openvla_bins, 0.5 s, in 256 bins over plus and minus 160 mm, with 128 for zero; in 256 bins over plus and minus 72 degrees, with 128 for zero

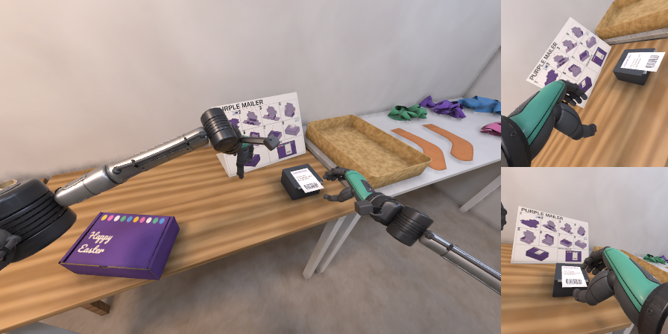R 241 60 571, -43 22 87, 15 -94 31, 46, tips 15 16 124, 21 76 125, 4 76 125, -12 78 122, -27 79 109. L -18 -2 555, 1 71 70, -25 68 -69, 56, tips 15 -12 124, 21 -82 125, 4 -83 125, -13 -83 121, -28 -84 109. Base. Head 0 35. Camera 561, 0 -76 -65

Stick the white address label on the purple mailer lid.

128 157 149 173 143 100 96 128 133 127 128 126 128 128 126 128 128 128 128 128 128 128 128 128 128 128 128 128 149 128 128 128 128 128 128 128 128 128 128 128 128 128 128 128 128 128 128 128 128
